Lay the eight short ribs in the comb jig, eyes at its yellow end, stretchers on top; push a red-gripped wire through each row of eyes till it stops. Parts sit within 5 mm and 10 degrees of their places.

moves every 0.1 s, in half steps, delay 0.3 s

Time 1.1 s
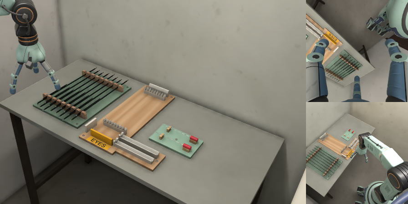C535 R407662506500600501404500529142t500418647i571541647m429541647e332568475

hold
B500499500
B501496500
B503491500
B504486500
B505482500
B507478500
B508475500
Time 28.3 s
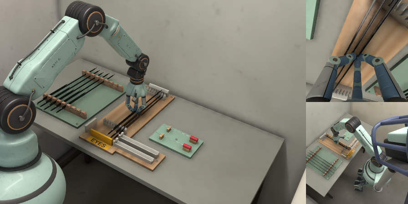C535 R492736570499600500417499556002t500489646i506505645m494505646e449613525

hold
Rt500494502
hold
Rt500501500
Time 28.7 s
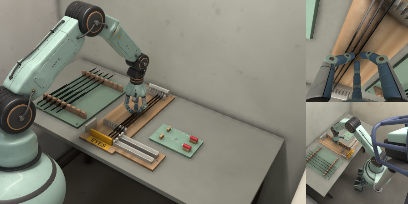C535 R492736570499600500417499556019t500484645i515509647m484509647e449613525

R500498500t500503500
R500486500
R497472501t500502500
R480466512503498499500
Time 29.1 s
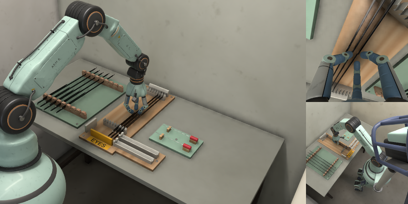C535 R492736570499600500417499556022t500480647i515509647m484509647e449613525

R458468524
R431478539
R416492551
R409498557
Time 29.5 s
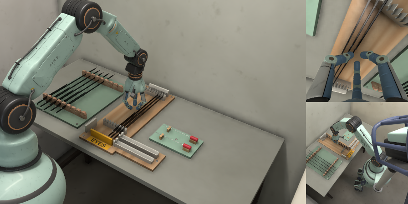C535 R489730572499600501417499555020t500482647i515509647m484509647e447609524

R407498556
R405498555
R405498555
R405498557
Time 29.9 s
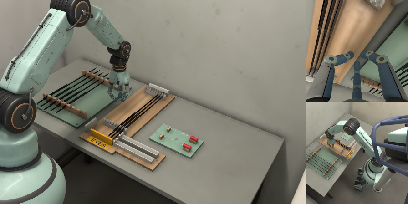C535 R470728583500600501417499555020t500483647i515509647m484509647e437606528

R407498556
R410500553
R416502551
R432508542
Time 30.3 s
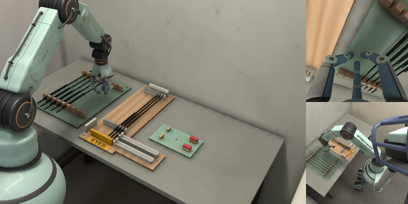C535 R449728596500600500417500555020t500483647i515509647m484509647e427607534

R452518529
R473532515
R489540506
R497540501
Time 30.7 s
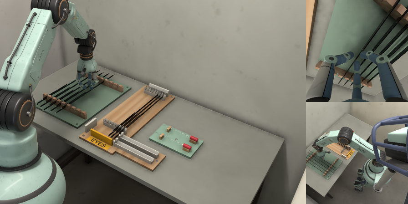C535 R432729606500600500417500555020t500483647i515509647m484509647e418611539

R500532500
R500520500
hold
hold
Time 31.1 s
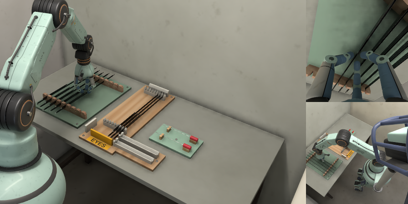C535 R430737607499600500417499555020t500483647i515509647m484509647e417616543

Rt500506500i496497500m504497500
hold
Rt500506500i495497500m504497500
Rt500506500i495497500m505497500
Rt500501500i495497500m505498500
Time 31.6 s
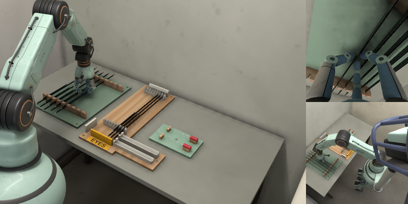C535 R430738607499600501417499555015t500486647i514508647m486508647e417618544

Rt500500499i495497500m505497500
Ri494496499m500500499
Rt500507497i495497497m504497497
Rt500513495i489493492m511493493
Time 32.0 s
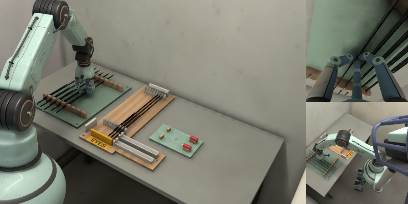C535 R430738607499600501417499555007t500488648i510506648m490506647e417617544

Rt500518491i483489486m518489488
R500498500t500518491i482488487m518489488
R500490500i483489487
R500478500i484489488m516490489
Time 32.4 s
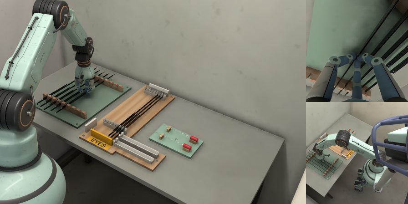C535 R430738607499600501417499555002t500489647i506505646m493505646e417617544

R503458499
R509446495
R528456483
R548472471
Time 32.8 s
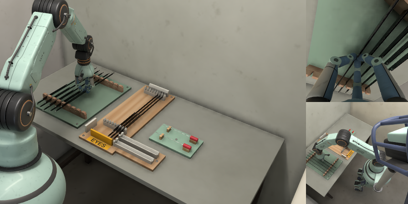C535 R430735607499600501417499555000t500490647i505505646m494505645e417616543

R567488462
R580496454
R585500447
R587500448
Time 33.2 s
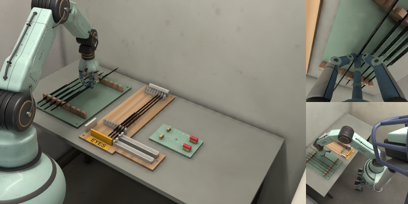C535 R438727603499600501417499555000t500490647i505505646m494505645e419609538

R584500449
R587502448
R586502450
R584500449
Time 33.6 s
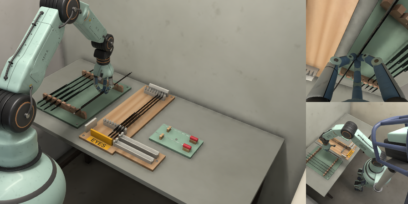C535 R456726592499600501417499555000t500490647i505505646m494505645e428606533

R582500449
R578502453
R567508462499502497500
R548516471
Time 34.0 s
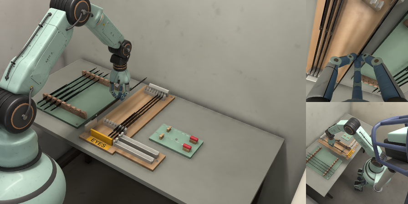C535 R475727580499600501417499555000t500490647i505505646m494505645e437605528

R526520484
R509520495
R503514499
hold
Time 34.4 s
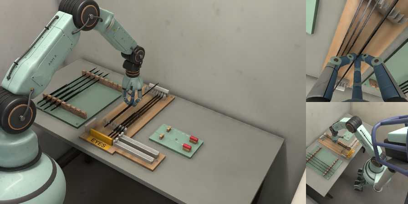C535 R488729572500600501417499556000t500490647i505505646m494505645e445607524

hold
hold
R500504500
R500512500
R500516500
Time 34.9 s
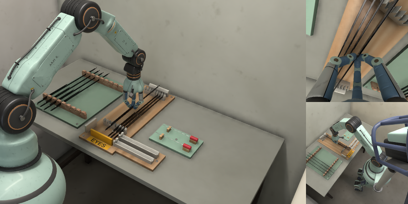C535 R489731572500600501417500556000t500490647i505505646m494505645e446609525

R498518499t500516491
R498516499t500511493i489492491m510493492
R500512500t500500497i501499497m499499498
Rt500493499i509503500m492503501
